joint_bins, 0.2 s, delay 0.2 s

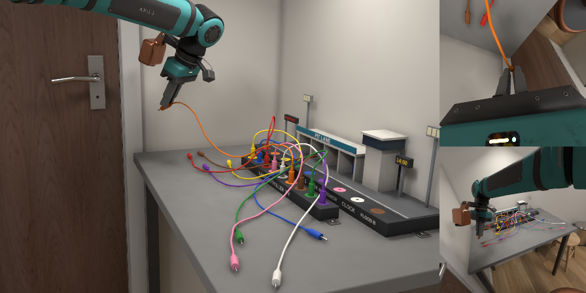R joints -29 2 99 27 87 -110, 524 377 165, -34 34 -88, -70 -72 0, 10. Camera 292 -757 342, 31 92 -25, 95 -32 1

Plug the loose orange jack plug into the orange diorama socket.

127 132 123 92 112 112 0
